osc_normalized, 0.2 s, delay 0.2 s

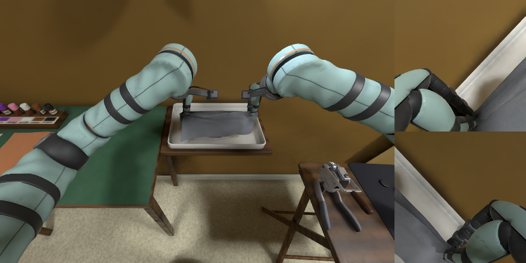R 585 -165 142, -1 0 -100, 100 0 -1, 2, tips 12 27 105, 17 40 105, 7 42 106. L 586 31 143, -1 0 -100, -100 0 1, 0, tips 13 -27 104, 16 -38 104, 5 -38 106. Base. Head 0 34. Camera 217 -1 469, 65 0 -76, 0 -100 0

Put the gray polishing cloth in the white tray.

[0.065, 0.002, -0.105, 0.000, 0.000, 0.000, 1.00, 0.000, 0.000, 0.000, 0.000, 0.000, 0.000, 0.000, 0.000, 0.000, 0.064, 0.001, -0.102, 0.000, 0.000, 0.000, 1.00, 0.000, 0.000, 0.000, 0.000, 0.000, 0.000, 0.000, 0.000, 0.000, 0.000, 0.000, 0.000, 0.000, 0.000]
